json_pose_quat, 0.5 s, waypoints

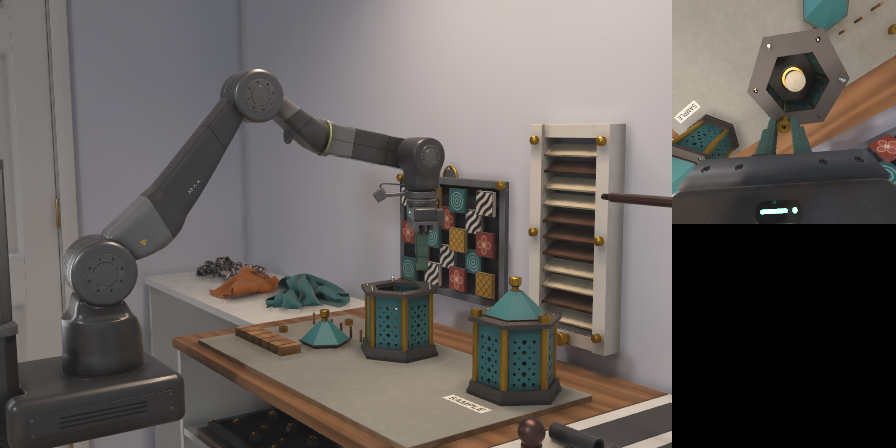R 695 -136 1029, 0 0 -100, 49 87 0, 19. Base. Camera -364 -1486 1325, 53 84 -12, 85 -53 -1
{"arm": {"position": [0.695, -0.136, 1.029], "rotation": [0.000, -0.253, -0.967, 0.000], "gripper": 0.019}, "base": [0.000, 0.000, 0.000]}

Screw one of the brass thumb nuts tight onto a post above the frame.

{"arm": {"position": [0.700, -0.146, 1.012], "rotation": [0.001, -0.227, -0.974, -0.001], "gripper": 0.009}}
